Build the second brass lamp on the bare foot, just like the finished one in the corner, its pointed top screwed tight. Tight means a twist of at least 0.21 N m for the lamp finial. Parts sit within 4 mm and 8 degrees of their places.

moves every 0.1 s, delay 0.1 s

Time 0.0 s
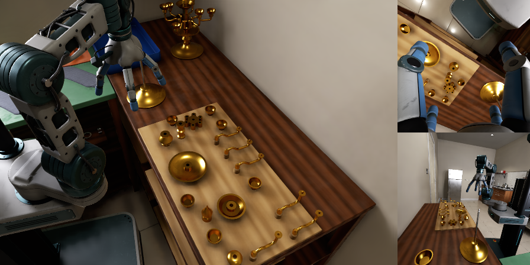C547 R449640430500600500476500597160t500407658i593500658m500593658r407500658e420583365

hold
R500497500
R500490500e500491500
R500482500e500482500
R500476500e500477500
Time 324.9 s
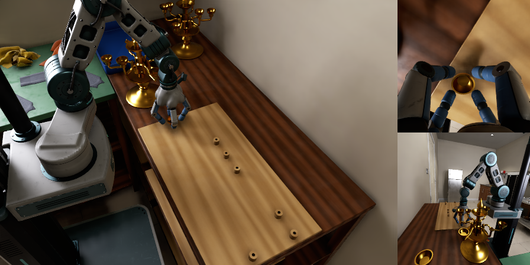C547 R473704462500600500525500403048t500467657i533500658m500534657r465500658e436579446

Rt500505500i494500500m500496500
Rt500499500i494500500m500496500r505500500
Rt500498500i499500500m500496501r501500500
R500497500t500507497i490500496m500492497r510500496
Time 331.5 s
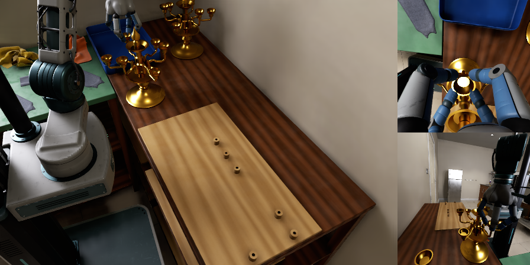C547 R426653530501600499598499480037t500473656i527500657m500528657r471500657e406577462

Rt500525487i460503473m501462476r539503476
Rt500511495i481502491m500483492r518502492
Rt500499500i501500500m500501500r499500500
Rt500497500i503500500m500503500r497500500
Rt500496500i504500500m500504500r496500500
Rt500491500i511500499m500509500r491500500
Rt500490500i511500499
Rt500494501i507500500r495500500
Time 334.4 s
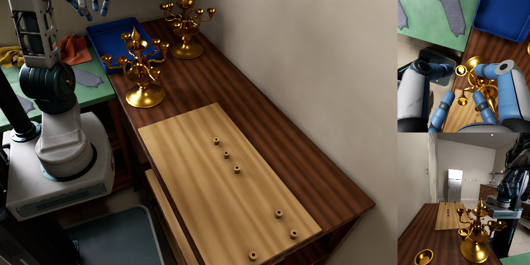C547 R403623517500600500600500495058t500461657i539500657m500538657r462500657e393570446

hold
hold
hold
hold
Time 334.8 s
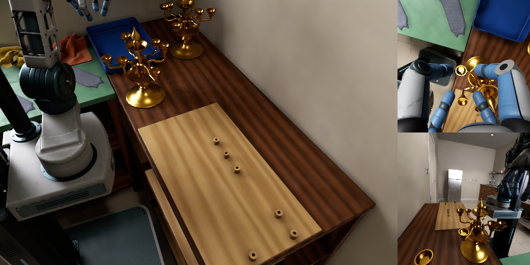C547 R403623517500600500600500495058t500461657i539500657m500538657r462500657e393570446

hold
hold
hold
hold
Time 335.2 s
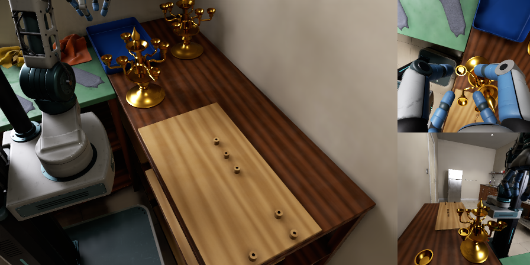C547 R403623517500600500600500495058t500461657i539500657m500538657r462500657e393570446

done
